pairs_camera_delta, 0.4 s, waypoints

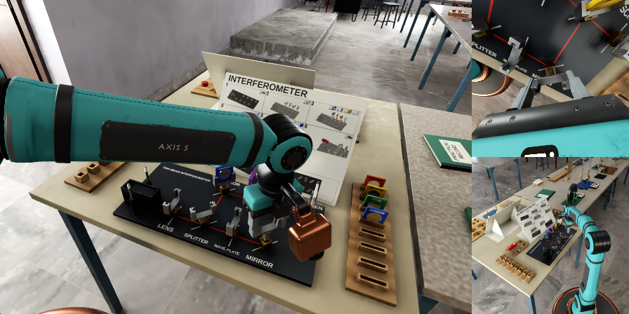R 71 153 614, -3 79 61, 91 -22 34, 61. Base. Camera 580, 3 -79 -61

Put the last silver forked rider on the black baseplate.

position x=-1 y=+18 z=+13 grip=-10
